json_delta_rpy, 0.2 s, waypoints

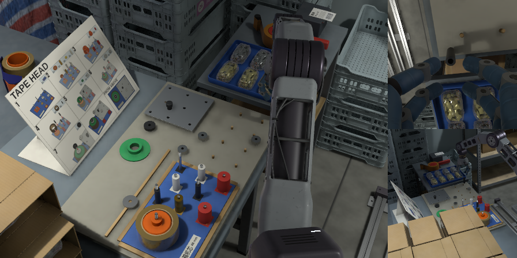R 544 -653 116, 1 0 -100, 100 -8 1, 25, tips 18 -21 147, 18 21 147, -18 20 146, -18 -21 147. Base. Camera 232 489 1169, 32 -61 -72, -89 -46 0

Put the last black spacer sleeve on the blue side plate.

{"arm": {"position": {"x": -3.4, "y": -10.9, "z": -9.0}, "rotation": {"roll": -0.3, "pitch": 0.0, "yaw": 0.0}, "thumb": {"thumb_x": 0.0, "thumb_y": 0.1, "thumb_z": 0.0}, "index": {"index_x": 0.0, "index_y": -0.1, "index_z": 0.0}, "middle": {"middle_x": 0.0, "middle_y": 0.1, "middle_z": -0.1}, "ring": {"ring_x": 0.0, "ring_y": 0.1, "ring_z": 0.1}}, "base": {"forward": 0.0, "left": 0.1, "turn_left": 0.0}}
